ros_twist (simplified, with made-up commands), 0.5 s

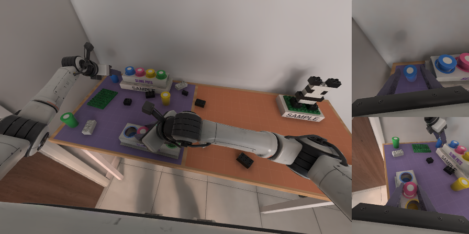R 411 157 61, 35 61 -71, 87 -49 0, 45. L 774 422 57, 77 -2 -64, -2 -100 0, 68. Base. Camera 145 7 503, 62 6 -78, 10 -100 0

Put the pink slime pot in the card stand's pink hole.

right_twist: {linear: {x: 0.000, y: -0.001, z: -0.002}, angular: {x: 0.00, y: 0.00, z: 0.00}}
right_gripper: {position: 0.039}
left_twist: {linear: {x: 0.002, y: 0.000, z: -0.001}, angular: {x: 0.00, y: 0.00, z: 0.00}}
left_gripper: {position: 0.068}
cmd_vel: {linear: {x: 0.000, y: 0.000}, angular: {z: 0.000}}
